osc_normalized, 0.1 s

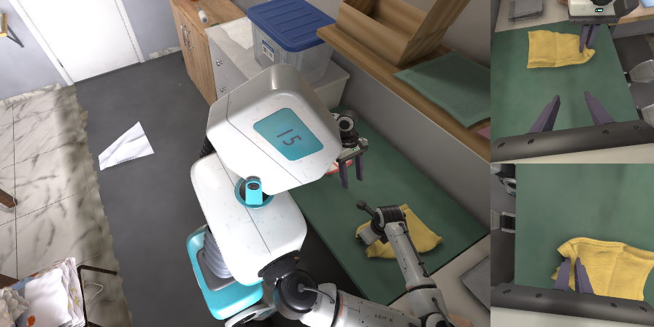R 452 -178 455, 14 0 -99, 99 4 14, 11. L 511 27 540, 2 -47 -88, -100 -4 0, 62. Base. Camera -81 -307 1452, 23 54 -81, 90 -44 -4

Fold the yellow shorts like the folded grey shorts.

[0.003, 0.000, 0.000, -0.002, -0.021, 0.000, 0.92, 0.000, 0.000, 0.000, 0.000, 0.000, 0.000, 0.04, 0.000, 0.000, 0.000]
